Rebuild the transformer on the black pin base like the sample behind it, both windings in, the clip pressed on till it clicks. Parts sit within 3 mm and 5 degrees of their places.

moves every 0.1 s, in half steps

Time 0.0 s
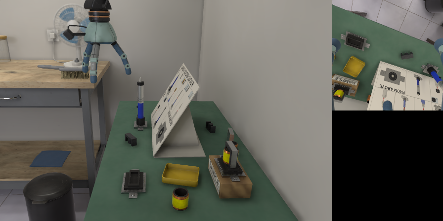C520 R452546456500600500508500600142t500418647i571541647m429541647e385481401

hold
B502502503
B508506513
B516512525
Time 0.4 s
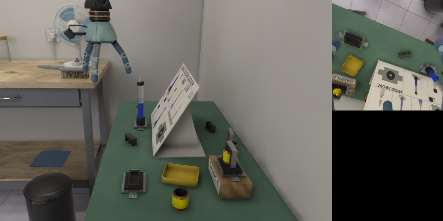C520 R452545460501600500505500600142t500418647i571541647m429541647e387481402

B524518537
B531524549
B537529559
B542533566
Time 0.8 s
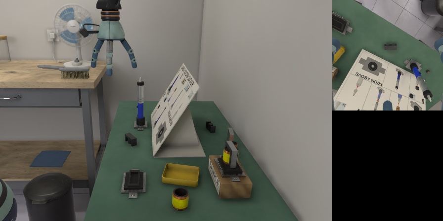C520 R456545479501600500492500600142t500418647i571541647m429541647e399481414

B545536571
B546538574
B545538574
B546538575
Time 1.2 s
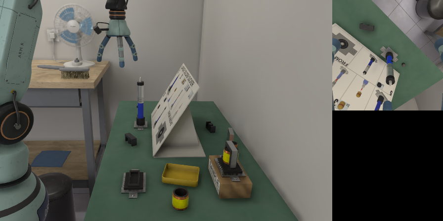C520 R455545516500600500468500595142t500418647i571541647m429541647e414481436

B544536572
B541533566
B536529559
B531524549
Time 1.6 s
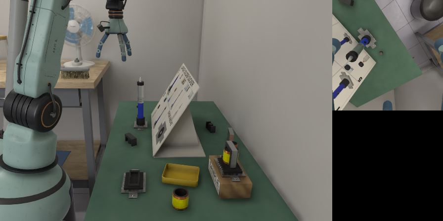C520 R448546542500600500452500588142t500418647i571541647m429541647e423481458

B525520540
B517513527
B509507515
hold
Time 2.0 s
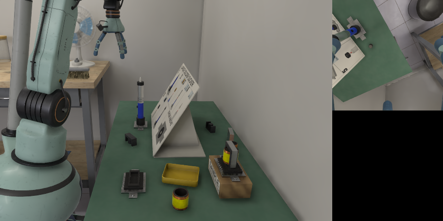C520 R443546555500600500444500583142t500418647i571541647m429541647e426481469

hold
hold
hold
hold
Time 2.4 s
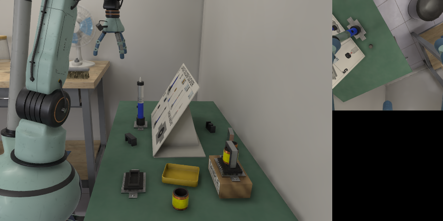C520 R443546554500600500444500583142t500418647i571541647m429541647e425481469

R516500493500504500500t500511500i491495500m509495500
R537500487500510500500t500512500i490494500m510494500
R560500479500520500500t500511500i491495500m509495500
R579500473500528500500t500507499i491495499m509495499
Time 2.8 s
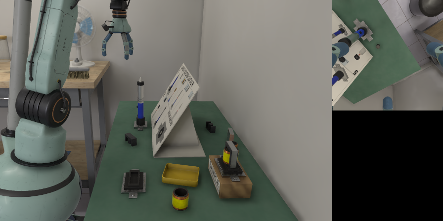C520 R453546551500600500453500588123t500431647i560535647m440535647e426481468

R591500469500536500500t500506500i491495500m509495500
R597500469499542499500t500505500i491495500m509495500
R596500470499544499500t500506500i490494500m510494500
R594502472499546499500t500507500i491495500m509495500
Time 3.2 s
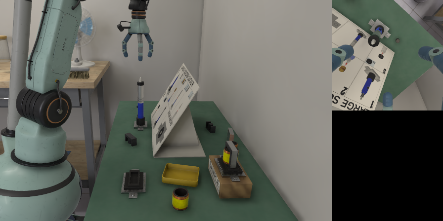C520 R471545544500600500479500598104t500437647i551529647m449529647e429481468

R594502472499548499500t500508500i496498500m504498500
R590502473500550497500t500508500i497498500m503498500
R590502473500552497500t500499500
R589502471499554499500t500505500i486492498m514492498
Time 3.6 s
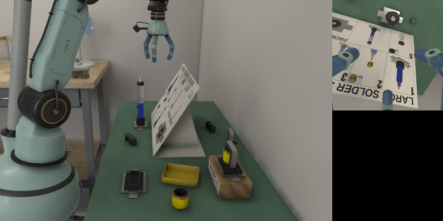C520 R494546537500600500522500598090t500444647i545526647m455526647e435484471

R587502473499554499500t500502500i499499500m501499500
R584502473499552499500t500505500
R586500471499554499500
R583500471500554497500i503502500m497502500
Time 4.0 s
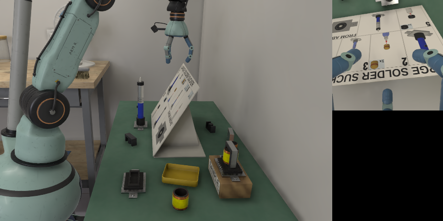C520 R512546531500600500559500581085t500449647i543525647m457525647e444489475

R583500468500556497500
R582500467500556500500
R582504467500556500500
R579510467499554499500
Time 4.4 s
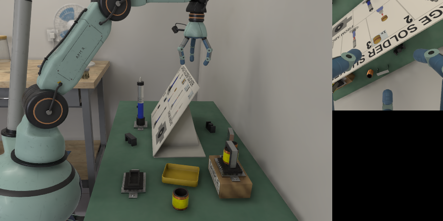C520 R530546523499600500587500549086t500449647i544525647m456525647e456496478

R576522470499554499500
R573538475499554499500
R561558486499554499500
R550574497500554497500
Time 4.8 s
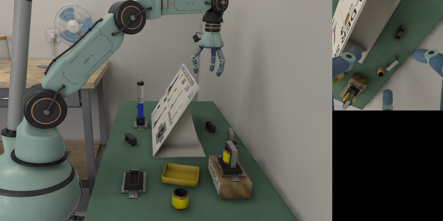C520 R545556519499600500600501509086t500449647i544525647m456525647e468506480

R539580507501552499500
R531584512500550500500
R525590518499550499500
R523594522500550497500
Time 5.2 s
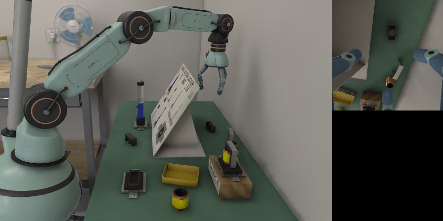C520 R551575522500600499596500470086t500449647i544525647m456525647e474513482

R521594522501548499500
R519596523500546500500
R518598525500542500500
R513592523500536497500
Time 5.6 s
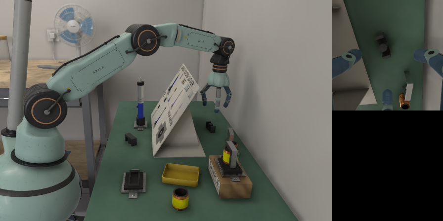C520 R556596526499600500580500441086t500449647i544525647m456525647e479523486

R509580519500528497500
R507568516501522499500
R505548509501514499500
R503532503500506500500
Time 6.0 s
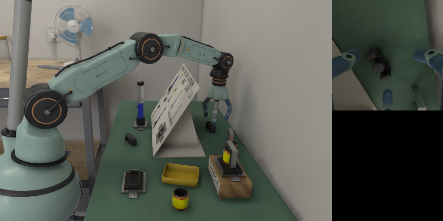C520 R557610529500600500571500430086t500449647i544525647m456525647e482530489

R501516501500502500500
hold
hold
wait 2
R500506497500502500500
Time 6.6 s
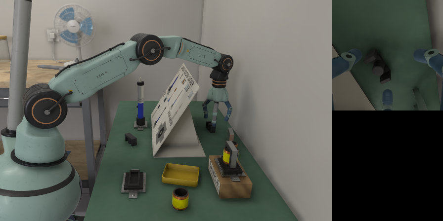C520 R557611529500600500571500429086t500449647i544525647m456525647e482531489

R499514496
R499522496500502500500
R500526497
R499522499
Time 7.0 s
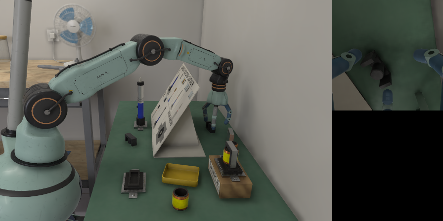C520 R557615529500600500570500428086t500449647i544525647m456525647e483532489

R499516499
R500508500
hold
hold
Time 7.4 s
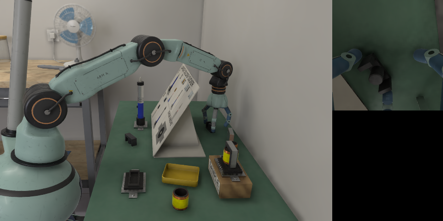C520 R557617528500600500570500428086t500449647i544525647m456525647e483532489

hold
Rt500514500m511494500
hold
Rm510494500
Rt500506499m506496500
Rt500507499m509493499
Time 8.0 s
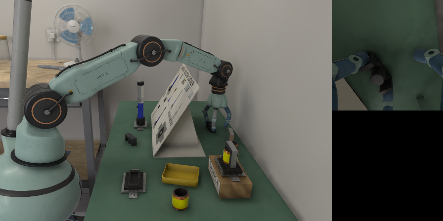C520 R557617529500600500570500428073t500460647i544525647m464522647e483532489

Rt500509498m511491498
Rt500511497m511490497
Rt500513496m510488497
Rt500514496m509486497
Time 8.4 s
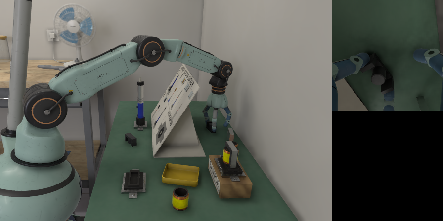C520 R557617529500600500570500428071t500461647i544525647m466523647e483532489

Rt500514496m508484497
hold
hold
hold
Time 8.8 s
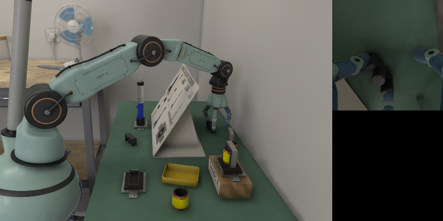C520 R557617529500600500570500428071t500462646i544525647m464522647e483532489

R500484500
R499468496
R496456479
R496452455500502500500
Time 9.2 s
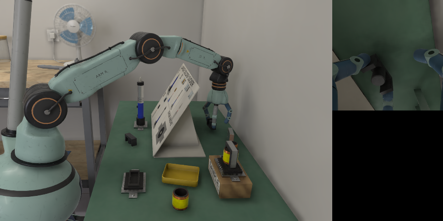C520 R557612527500600500570500428072t500463646i544525647m463522648e482529488

R494450426
R493448402500502500500
R492450392500504500500
R493454388500504503500
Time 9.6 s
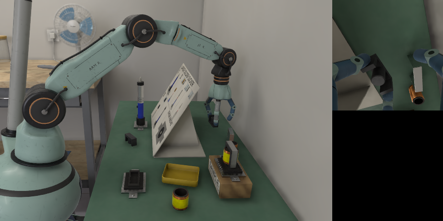C520 R555602510501600501569500427072t500463646i544525647m463522648e477514477

R498456384498504504500
R501458384498504504500
R501460384498504504500
R501462384500504506500
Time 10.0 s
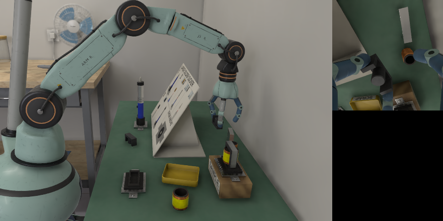C520 R554593485499600501566501425072t500463646i544525647m463522648e473505466

R499462383500504506500
R493464385498504507500
R476466388498504507500
R458472394500506506500
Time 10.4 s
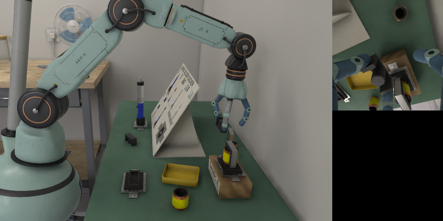C520 R553585459495600501564504423072t500463646i544525647m463522648e471501456

R433484409500506506500
R412498427500504506500
R398512442498504504500
R392524453497504506500
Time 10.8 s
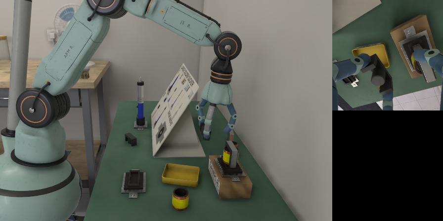C520 R533583439491600502560507421072t500463646i544525647m463522648e459491452

R391534463498504507500
R389542467500504506500
R392546470500504503500
R393550471500504503500
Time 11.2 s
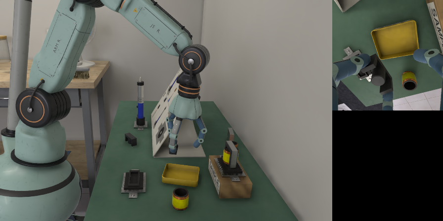C520 R509592432489599502558508419072t500463646i544525647m463522648e446484452

R399552474
R407552477499502501500
R423548482
R441544487499502501500
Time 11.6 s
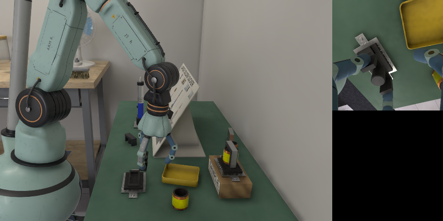C520 R489604427489599503556509418072t500463646i544525647m463522648e439482452

R465538492
R486526497
R496514498
hold
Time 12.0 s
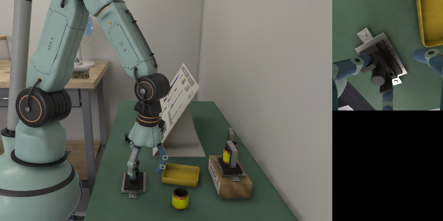C520 R484610426488599502556509417072t500463646i544525647m463522648e441483451

hold
hold
R499500501
R497502503499498499500
R497504503499496499500
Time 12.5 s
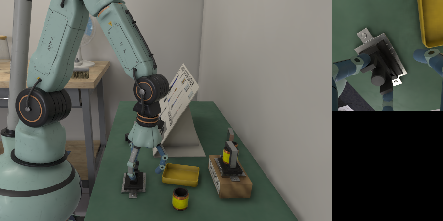C520 R484611426489599501557508418072t500463646i544525647m463522648e441482451

R497506503499494499500
R497506503
R500504503
R501504501
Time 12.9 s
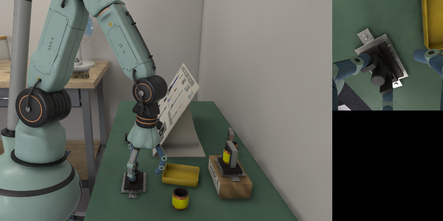C520 R484612426489599501558507419072t500463646i544525647m463522648e441483451

R503504497
R504502496
hold
R503500500
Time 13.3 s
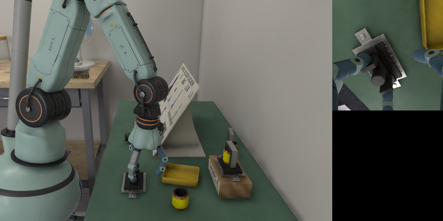C520 R484613426489599501558507419072t500463646i544525647m463522648e442483451

R501504499
R500506500499500496500
R496504501496500490500
R494502503495500486500
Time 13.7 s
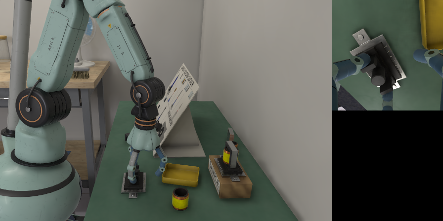C520 R484614426493600499559504419072t500463646i544525647m463522648e442483451

R494502503496500487500
R496502501497500491500
R497500500499500496500
hold
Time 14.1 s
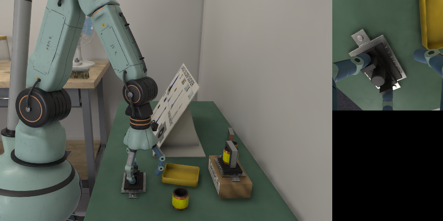C520 R483614426500600497559498419072t500463646i544525647m462522648e438481452

hold
Rt500500501m510491498
Rt500500501m503496499
R501496501t500499500i501501500m499501500
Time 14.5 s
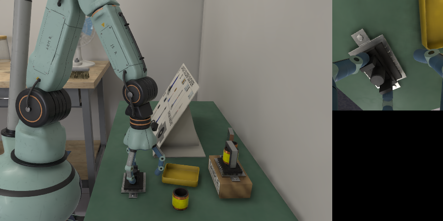C520 R483614426500600497559498419073t500460647i544525647m463522648e438481452

R501492501t500499499i503502500m497502500
R500480500t500497499i505503500m495503500
R503464500t500490499i503501500m495502499
R514450503t500491500i499499500
